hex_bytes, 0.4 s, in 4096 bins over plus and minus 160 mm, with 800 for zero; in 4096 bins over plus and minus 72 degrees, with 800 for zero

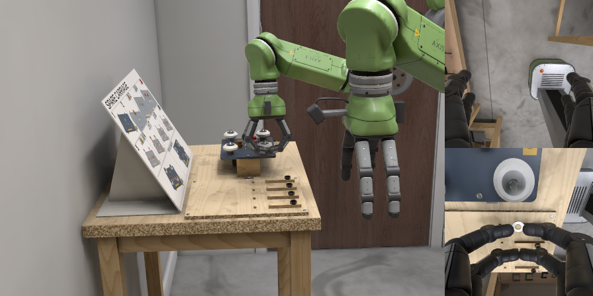R 92 441 1338, 0 98 -18, 100 0 1, 10, tips 18 -13 131, 18 13 131, -18 7 129, -18 -7 129. L 203 326 799, 0 100 0, 1 0 100, 126, tips 18 74 147, 18 -74 147, -18 -74 147, -18 74 147. Base. Camera 1336, -1 30 95, 100 5 0

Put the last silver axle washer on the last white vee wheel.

A057DC6CA802804830FFF8008008008007EF7F68007EE7FA80080F8038038047FF800800800000800800800800800800800800800800800800800800800
